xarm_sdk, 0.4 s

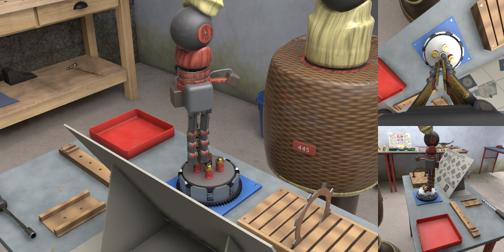R 487 -136 95, 0 0 -100, 62 78 0, 6. Camera 1154 331 620, -71 -51 -49, -57 82 -3
arm.set_servo_cartesian([486.6, -136.5, 94.7, 179.9, -0.2, 141.7])
arm.set_gripper_position(39)

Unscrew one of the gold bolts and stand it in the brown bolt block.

arm.set_servo_cartesian([487.3, -137.4, 94.2, 179.7, -0.3, 194.4])
arm.set_gripper_position(1)
